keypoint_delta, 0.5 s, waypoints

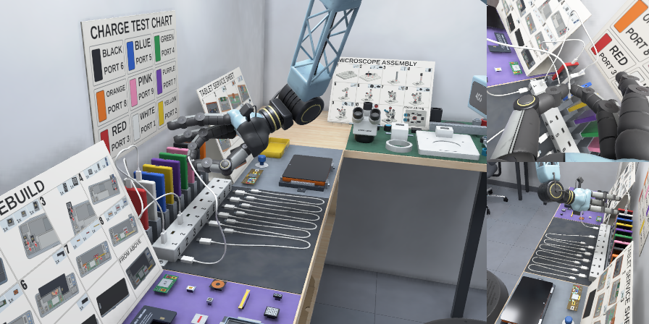R -99 373 978, -85 41 -33, -51 -51 69, 0, tips 0 -10 173, 30 95 177, 0 13 176, -30 94 176. Base. Camera 574, 0 36 93, 100 -1 0

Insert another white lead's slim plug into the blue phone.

R499512475466459549479466558t500518491m500467481r500501499 B500500500
